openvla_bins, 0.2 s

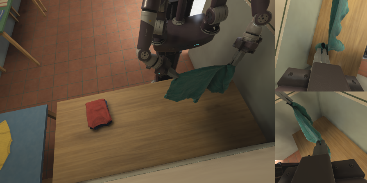R 208 -87 801, 81 43 40, -28 88 -39, 3. L 523 -156 797, -22 81 54, -22 -58 79, 5. Base. Camera 2073, -7 -43 -90

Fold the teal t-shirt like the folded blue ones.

128 128 128 128 128 128 0 128 128 128 128 128 128 12 128 128 128
